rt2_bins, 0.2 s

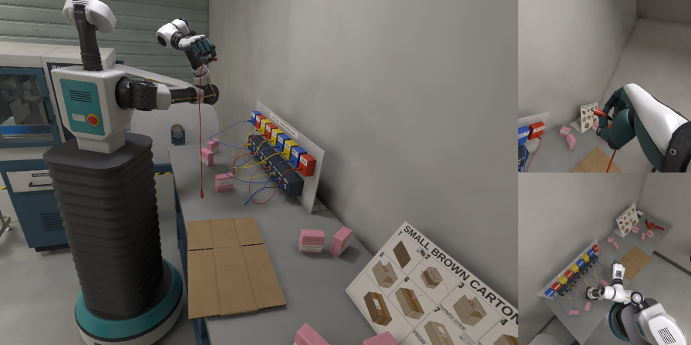R 90 -432 612, -15 -70 -70, -47 -58 67, 0, tips 18 35 106, 19 55 109, 7 43 65, -9 41 59, -21 38 54. Base. Camera -1029 -755 764, 88 8 -47, 14 -99 9

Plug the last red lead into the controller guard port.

0 135 133 117 128 128 128 255 128 128 128 128 128 128 128 128 128 128 128 128 128 128 128 128 128 128
